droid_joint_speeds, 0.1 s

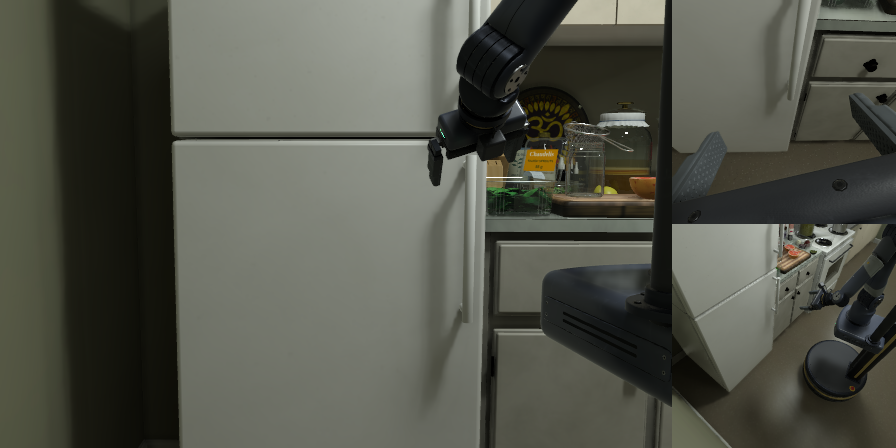R joints -55 17 125 -81 51 -68, 388 167 972, 80 -21 -57, -4 -95 29, 110. Torso joints 472. Camera -540 534 990, 98 -17 -11, -17 -99 0

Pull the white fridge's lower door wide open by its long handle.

[0.62, 0.21, -0.15, -0.55, -0.35, 0.37, 0.06, 0.000]
